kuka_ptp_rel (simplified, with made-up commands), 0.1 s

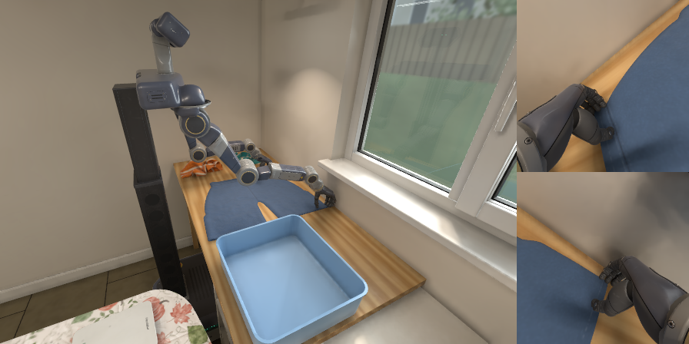R joints 6 42 6 34 5 -40 -14, 670 -264 816, 0 0 -100, 100 0 0, 43, tips 15 18 125, 21 75 125, 4 75 125, -12 76 122, -27 78 109. L joints -3 16 -2 71 -3 -50 6, 559 167 816, 0 0 -100, -100 0 0, 42, tips 15 -18 124, 21 -75 125, 4 -75 125, -12 -76 122, -27 -78 109. Torso joints 693. Base. Camera -58 -1059 1542, 37 81 -46, 91 -42 0

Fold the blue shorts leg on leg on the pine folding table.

R: PTP_REL {A1 -0.04, A2 -0.34, A3 0.00, A4 0.63, A5 -0.01, A6 -0.29, A7 0.06}
R: GRIP(36.1)
R: SET_thumb({thumb_x 0.9, thumb_y 5.2, thumb_z -1.1})
R: SET_index({index_x 0.0, index_y -5.6, index_z 0.0})
R: SET_middle({middle_x 1.2, middle_y -5.8, middle_z -0.2})
R: SET_ring({ring_x 0.0, ring_y -4.8, ring_z 0.0})
R: SET_little({little_x -0.1, little_y -5.9, little_z 0.0})
L: PTP_REL {A1 -0.12, A2 -0.11, A3 -0.04, A4 0.15, A5 -0.11, A6 -0.05, A7 0.20}
L: GRIP(37.1)
L: SET_thumb({thumb_x 0.6, thumb_y -4.8, thumb_z -0.1})
L: SET_index({index_x -0.1, index_y 4.9, index_z -0.1})
L: SET_middle({middle_x 0.3, middle_y 4.7, middle_z 0.8})
L: SET_ring({ring_x 0.0, ring_y 4.8, ring_z 0.0})
L: SET_little({little_x -0.1, little_y 4.9, little_z 0.0})
